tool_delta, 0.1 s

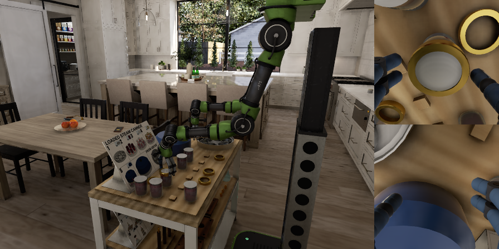R 55 577 1614, 1 100 -2, 9 -2 -100, 84, tips 0 -51 145, 12 50 147, -12 50 147. L -112 616 1164, 3 100 -2, -62 4 79, 84, tips 0 51 145, 12 -50 146, -12 -50 146. Base. Camera 1516, 0 29 96, 100 0 0

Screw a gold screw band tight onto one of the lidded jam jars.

R500500500500500500499t500500500i500500500m500500500 L501502498498500458501t500501500i500500500m500500500 B500500500
